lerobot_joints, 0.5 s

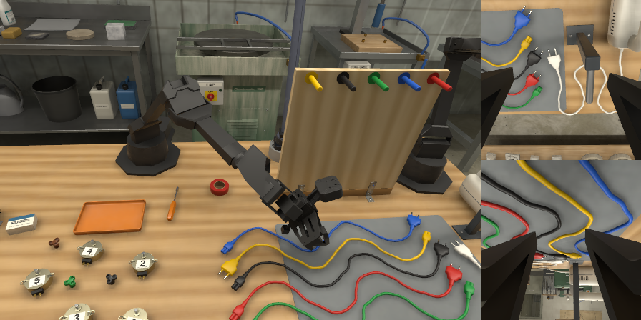R joints 45 44 60 42 53 -74, 427 56 81, -7 69 -72, -99 -16 -5, 34. L joints -1 -20 91 2 108 2, 301 468 318, 0 -3 -100, -4 100 -3, 66. Camera 896 -158 655, -79 1 -61, -3 100 5
{"right_j1.pos": 45.3, "right_j2.pos": 44.0, "right_j3.pos": 59.9, "right_j4.pos": 42.3, "right_j5.pos": 53.2, "right_j6.pos": -74.5, "right_grip.pos": 52, "left_j1.pos": -1.1, "left_j2.pos": -19.6, "left_j3.pos": 91.2, "left_j4.pos": 2.0, "left_j5.pos": 108.2, "left_j6.pos": 2.1, "left_grip.pos": 100}

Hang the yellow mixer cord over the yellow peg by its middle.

{"right_j1.pos": 48.6, "right_j2.pos": 52.9, "right_j3.pos": 50.8, "right_j4.pos": 39.1, "right_j5.pos": 52.6, "right_j6.pos": -73.8, "right_grip.pos": 52, "left_j1.pos": -1.1, "left_j2.pos": -19.6, "left_j3.pos": 91.2, "left_j4.pos": 2.0, "left_j5.pos": 108.2, "left_j6.pos": 2.1, "left_grip.pos": 100}
